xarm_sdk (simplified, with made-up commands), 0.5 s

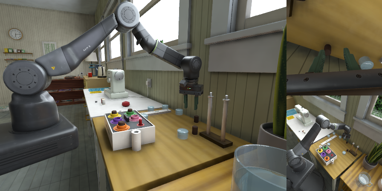R 701 -276 92, 11 3 -99, -18 98 1, 42. Base. Camera 13 -668 298, 65 73 -19, 74 -67 -1
arm.set_servo_cartesian([701.3, -275.8, 92.1, 179.5, 6.7, -169.7])
arm.set_gripper_position(321)
base.move(0.0, 0.0, 0.0)

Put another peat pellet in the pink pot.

arm.set_servo_cartesian([731.1, -294.3, 77.7, 180.0, 8.0, -170.9])
base.move(-0.1, 0.2, 0.0)
